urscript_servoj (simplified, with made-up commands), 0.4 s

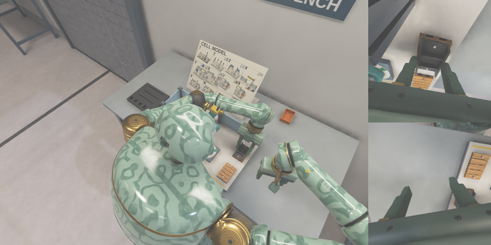R joints 131 57 -101 136 -104 107 13, 368 -212 154, -1 1 -100, -49 87 1, 72. L joints 90 3 -79 74 142 -125 -55, 458 -40 39, -39 -6 -92, 14 -99 0, 47. Torso joints 219. Base. Camera -5 -221 909, 34 47 -82, 75 -66 -7
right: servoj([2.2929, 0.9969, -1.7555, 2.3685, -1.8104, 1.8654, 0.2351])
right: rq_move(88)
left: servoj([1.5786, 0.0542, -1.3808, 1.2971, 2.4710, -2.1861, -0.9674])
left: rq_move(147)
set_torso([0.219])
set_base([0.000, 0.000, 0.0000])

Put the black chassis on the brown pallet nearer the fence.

right: servoj([2.2937, 0.9970, -1.7549, 2.3688, -1.8097, 1.8660, 0.2352])
left: servoj([1.5790, 0.0540, -1.3810, 1.2986, 2.4713, -2.1853, -0.9661])
left: rq_move(107)
set_base([0.000, 0.000, -0.0003])
